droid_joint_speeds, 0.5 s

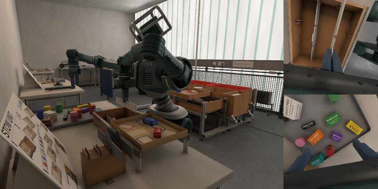R joints 116 73 -100 107 -78 102 -115, 400 -371 981, -1 0 -100, -51 -86 0, 110. L joints 115 20 -97 129 -71 77 10, 262 30 933, 0 0 -100, -100 10 0, 2. Torso joints 304. Base. Camera 769 824 1169, -60 -77 -21, -79 62 -1

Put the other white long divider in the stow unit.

[0.00, 0.00, 0.00, 0.00, 0.00, 0.00, 0.00, 0.00, -0.14, 0.13, -0.08, 0.10, -0.21, -0.18, 0.00, 1.00, 0.000, 0.000, 0.000, 0.000]
